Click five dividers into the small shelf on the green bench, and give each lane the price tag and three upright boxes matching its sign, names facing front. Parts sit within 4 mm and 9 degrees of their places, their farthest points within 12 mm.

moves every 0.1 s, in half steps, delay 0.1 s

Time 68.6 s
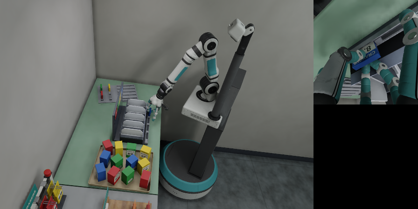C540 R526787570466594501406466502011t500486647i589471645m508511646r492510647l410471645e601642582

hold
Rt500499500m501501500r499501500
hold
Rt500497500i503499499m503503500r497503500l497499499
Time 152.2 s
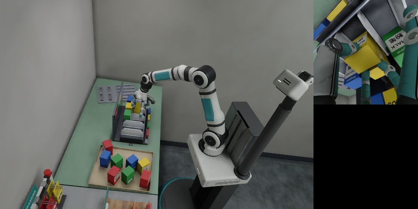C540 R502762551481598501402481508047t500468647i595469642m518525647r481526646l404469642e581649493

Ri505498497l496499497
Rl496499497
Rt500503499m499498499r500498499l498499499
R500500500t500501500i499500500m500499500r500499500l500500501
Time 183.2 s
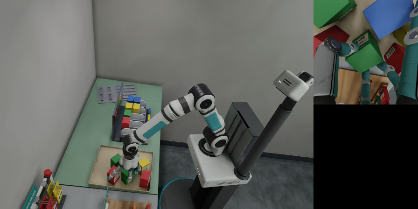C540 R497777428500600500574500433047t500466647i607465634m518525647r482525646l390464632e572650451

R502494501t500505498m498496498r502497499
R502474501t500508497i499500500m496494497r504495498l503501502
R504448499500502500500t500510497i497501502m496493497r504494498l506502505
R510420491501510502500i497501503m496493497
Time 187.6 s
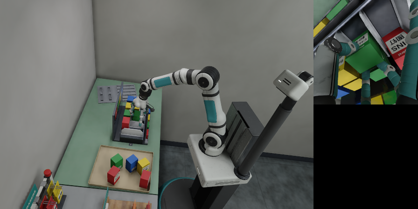C540 R501763533481598501402481506047t500466647i603467638m518525647r482525647l398467637e584646485

R501500498m500498499l498499499
Ri501500499
Ri503499497
hold
hold
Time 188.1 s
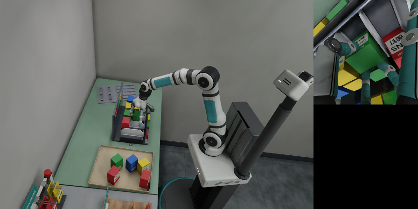C540 R501763533481598501402481506047t500467647i603467638m518525647r482525647l396466636e584646485

Rt500502500i503499498m500499500r500499500
Rt500499500i501500500m500499500r500499500
Rm501500500r500501500
Rm501501500r499501500
Rt500499500
Rm502502500r498501500
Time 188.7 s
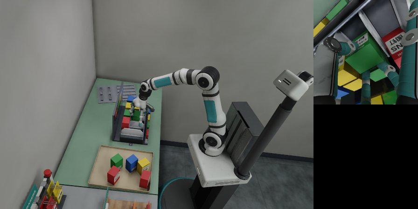C540 R501763533481598501402481506049t500465647i602467638m518526647r482526647l396466636e584646485

Rt500497500m502503500r498502500
R502498499m502502500
Rt500499500
hold
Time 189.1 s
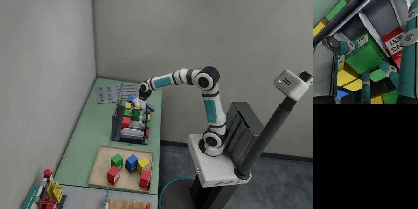C540 R501763532481598501402481506055t500463647i602467639m520528647r480528647l396466636e584646485

R502498499
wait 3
R502496499
R502494499501500504500i504499497m501501500r499501500l498499498
R502494499502498508500i506498495l495498496
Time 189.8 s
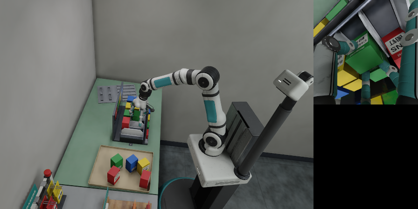C540 R501763532481598501402481506056t500463647i602467639m521529647r479529647l396466636e584646485

R502494501500498508500i505498496l494498495
R501494502500498508500i505498496l495498495
R496496501500500508500l497499497
R494496500500500508500i505498496
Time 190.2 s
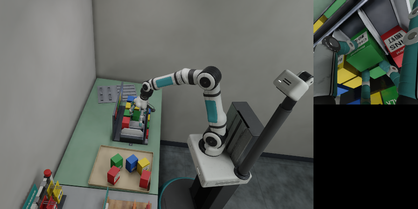C540 R501762533476597501403475504057t500463647i606466635m521530647r479530647l391464632e586645484

R491496498500500508500i504499496
R489496499500500508500l499500499
R489496499i503499497l499500499
hold
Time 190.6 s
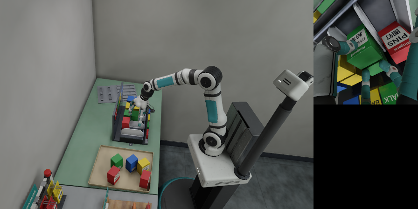C540 R498761532470595501405470504057t500463647i610464631m522530647r479530647l389464630e587644484

R498498501t500501500l499500499
R502490501
R508474500
R511462495
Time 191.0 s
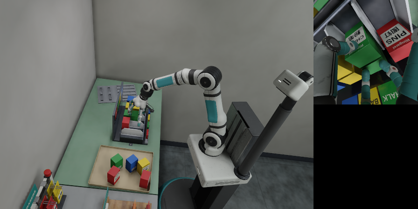C540 R498761533469595501405469504057t500464647i612464630m522530647r479530647l388464629e587645484

R513458488
R514468467499502496500t500499500m500501500
R517480441498504492500
R518492416497506490500
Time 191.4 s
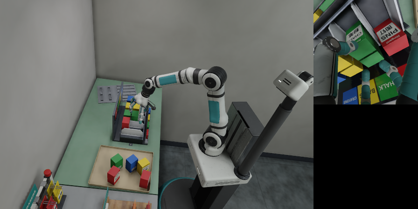C540 R500753530470595501405470505057t500464647i612464630m522530647r479530647l388464629e592642480

R522498398496508487500
R524504392498510484500
R523506390497512482500
R523506390495512483500
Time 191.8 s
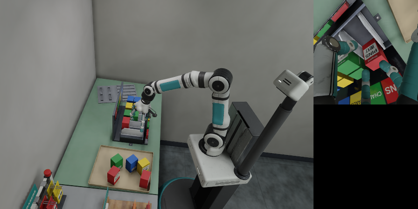C540 R504753509479598501403479511058t500463647i612464630m522530647r479530647l388464629e597640473

R521506390495512483500
R522508392497512482500
R521512390498510484500
R521514390496508487500
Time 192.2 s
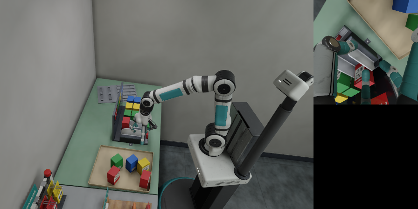C540 R509755486492600501402492520058t500463647i612464630m522530647r479530647l388464629e599639468

R519516391497506490500
R520518393498504492500
R522520392
R522520392
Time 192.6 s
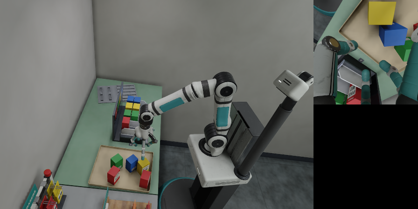C540 R513758462500600501403499525058t500463647i612464630m522530647r479530647l388464629e598639464

R522522394
R521522397
R522524398
R519526412
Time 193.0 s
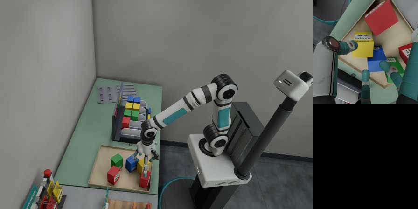C540 R518763439500600501403500525058t500463647i612464630m522530647r479530647l388464629e597640460

R513524436
R508516462
hold
R500500500
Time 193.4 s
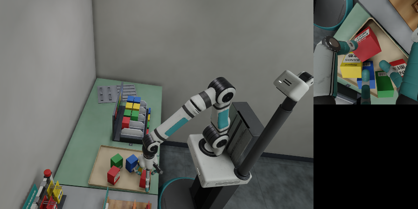C540 R521768425500600501403500525058t500463647i612464630m522530647r479530647l388464629e593641455

hold
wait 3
R501498504
hold
R501498504
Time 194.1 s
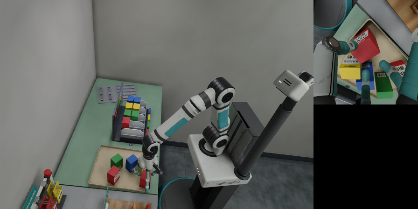C540 R521768424500600500403500525058t500463647i612464630m522530647r479530647l388464629e593641455

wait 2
R501516504
R500532506501502502500
R500540506
R501534504t500503500m499498500r502498500
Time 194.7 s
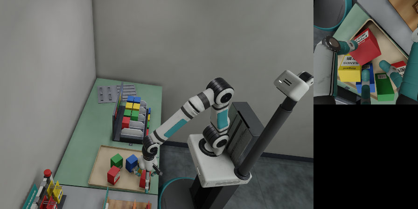C540 R521772425500600500403500526058t500463647i612464630m522530647r479530647l388464629e591641454

R503522503t500506500m497495500r504495500
R503508503
R501500502498500501500t500506500m497495500r503495500
R501500502t500500499m496495499r500499499
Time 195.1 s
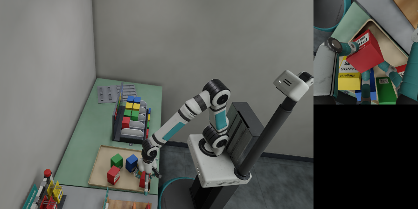C540 R521777425500600501403499526050t500467647i612464630m520527647r481527647l388464629e588643453

Rt500504498i499500501m498497498r502496498l501500501
Ri496501504l502500502
Ri494502505m499499499l503501503
Ri496502504r502497499l504501503
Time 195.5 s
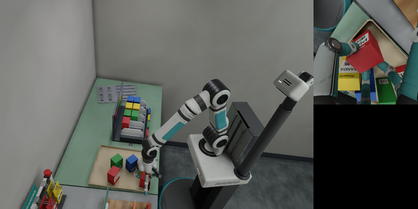C540 R520777425500600500403500526048t500467647i612464630m518526647r481526647l388464630e588643453

Ri498501502l505502504
Ri498501502m499498499
R501494502t500506499i500499500m498497499r503496499l502501502
R502472501t500509497i499500501m497494498r504494498l503501503
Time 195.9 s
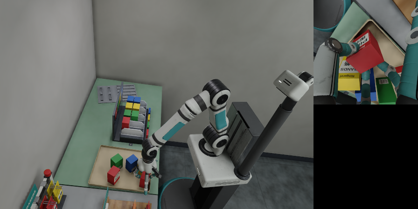C540 R520777425500600500403500526048t500468647i608465634m519526647r481526647l393465634e588643453

R507446502t500510496i497501502m496493497r505492497l505502504
R518418505t500510496i495502504l506502504
R530402510i495502504m496493497l506502504
R535400530i494502504l507502504
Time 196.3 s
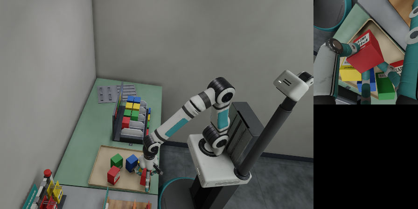C540 R522767425499600500403499526046t500469647i604466637m518526646r482526647l398467637e595640456

R530410554i496501503l507502504
R512428580501498502500l507502504
R496442597501494504500i498501501l505502503
R481456605501494504500i500501500r505492497l505502503
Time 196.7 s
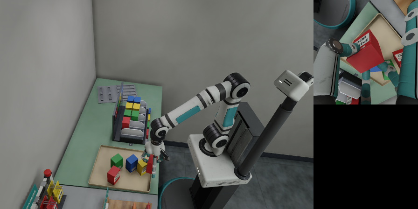C540 R527748435498600499403498525046t500469647i600467640m518526646r482526647l405469642e613638464

R472466608502494506500
R467474611502492508500i498500501
R465478612502490508500
R463484612504490507500
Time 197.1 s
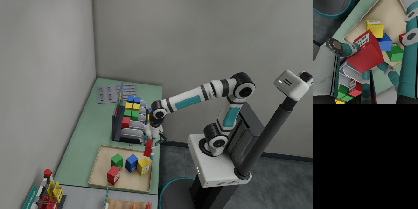C540 R522741457494600499402494520046t500469647i599468641m518525646r482526647l410471645e619638465

R461490613504492507500i498501501r504492497l501500500
R461496613503492510500
R463500612503492510500i498501501
R463506612505492509500i497501501
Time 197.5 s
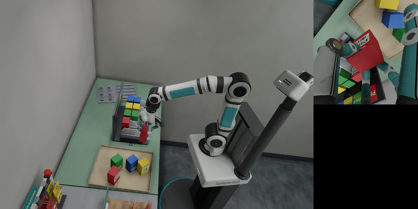C540 R514738480488599500402489514046t500469647i595469643m518525646r482526647l411471645e614638465

R465512612504492507500
R466522609502492508500i497501501
R470530602502494508500i497501502
R480536576504496505500
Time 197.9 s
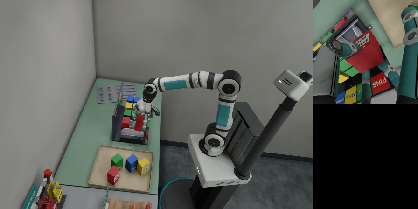C540 R507740503483599500402483508046t500469647i592470644m518525646r482526647l411471645e604638469

R489534549503496503500
R496522522
hold
Ri501500499r504491497
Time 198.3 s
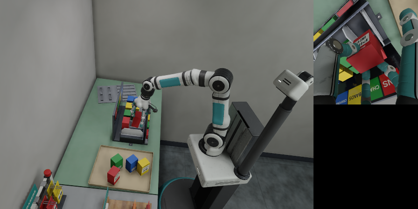C540 R503747514481598500402481505046t500469647i590471645m518525646r482526647l411471645e597640474

hold
hold
Ri499500500
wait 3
R499520502500502500500t500508497m498495499r503493497
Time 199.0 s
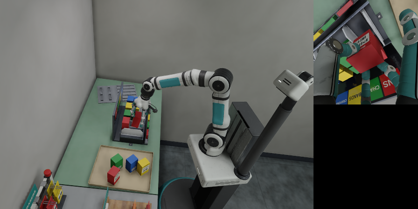C540 R503747514480598501402480505046t500469647i589471645m518525646r482525647l411471645e597640473

R495544504500504500500t500506498i501500500m498496499l499500500
R492558502t500505498i503499499m499497499r502494498l497499499
R490558503i505498498m499497499r502495498l495498498
R492548502t500505498i506498497r501496498l494498497
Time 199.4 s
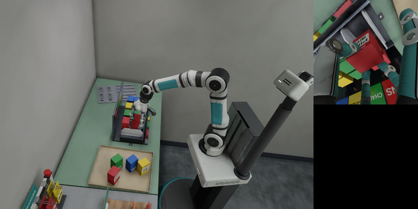C540 R502755515481598501402481507047t500468647i590471645m518526647r482525647l410471645e593641476

R494534500i507498496m500498499l493498496
R498516499t500505499i506498496m500498500r501496499l494498496
R502504499i506498496l494498496
Rt500504499
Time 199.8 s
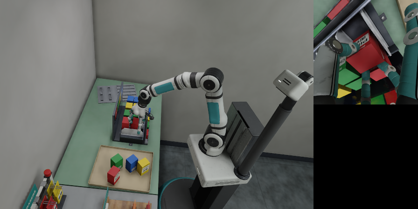C540 R500763515481598501402481506048t500468647i597468641m519526647r482526647l403468641e588643478

Ri504499497l496499498
Rt500503499i502499499m500498499r501497499l498499499
Rt500501500i499500500m500499500r500499500l501500500
Rt500499500i498501502m500501500r499500500l503501501
Rm501501500r499501500l502501501
